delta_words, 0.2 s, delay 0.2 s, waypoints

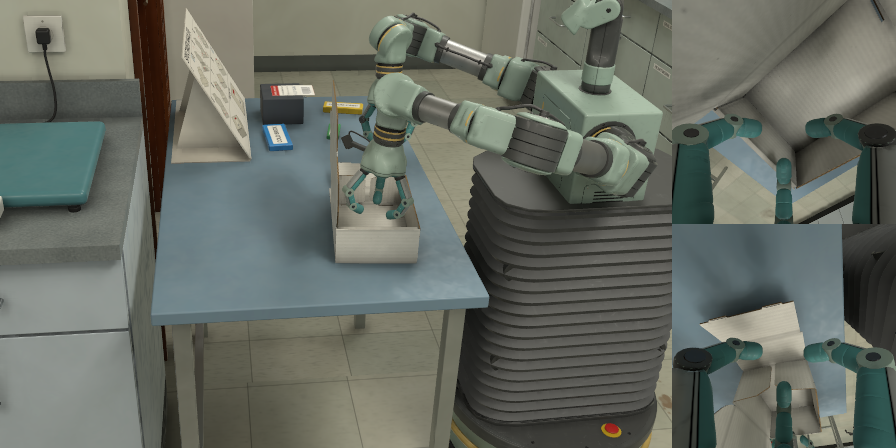R 135 766 1758, 0 98 -19, 76 -13 -64, 50, tips 0 -34 138, 28 16 135, -28 16 134. L 99 775 1453, -11 99 0, 12 2 99, 52, tips 0 34 135, 30 -17 135, -29 -17 135. Base. Camera 867, 1 49 87, 100 -3 0

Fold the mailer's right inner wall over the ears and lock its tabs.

R right 22 down 15 away 43 tipnear 5 ccw 18 tipleft 1 open 2t500500498i502501501m498501501 L right 2 down 51 away 23 cw 7 tipright 6 close 1t500500500i500500500m499500499 B500500500
